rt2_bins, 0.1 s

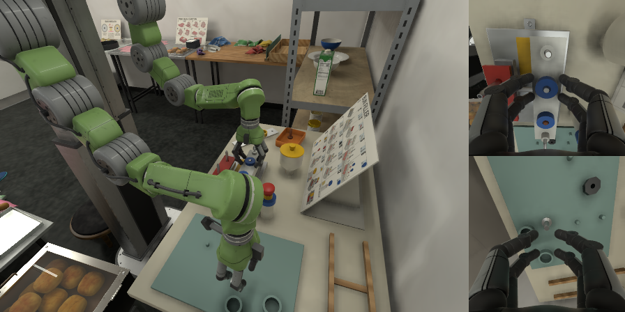R 581 -294 95, 0 0 -100, 19 98 0, 25, tips 18 -20 147, 18 20 147, -18 20 146, -18 -20 146. L 480 94 94, 0 0 -100, 100 0 0, 38, tips 18 26 147, 18 -28 147, -18 -28 147, -18 27 147. Camera 682 -530 633, -31 72 -62, 93 35 -5

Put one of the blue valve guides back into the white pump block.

0 128 128 128 128 128 128 204 128 128 128 128 128 128 128 128 128 128 128 128 128 127 134 128 128 128 181 128 128 128 128 128 128 128 129 128 128 128 128
